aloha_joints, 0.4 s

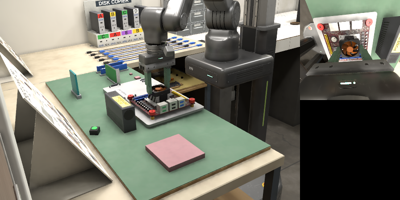R joints -29 41 98 0 41 -61, 480 161 96, 1 0 -100, 100 0 1, 59. Torso joints 482. Base. Camera 967 997 483, -43 -80 -41, -87 50 -6
[-0.511, 0.708, 1.706, -0.003, 0.722, -1.056, 0.53, 0.482, 0.000, 0.000, 0.000]

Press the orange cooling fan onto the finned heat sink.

[-0.511, 0.705, 1.708, -0.003, 0.724, -1.047, 0.63, 0.482, 0.000, 0.000, 0.000]
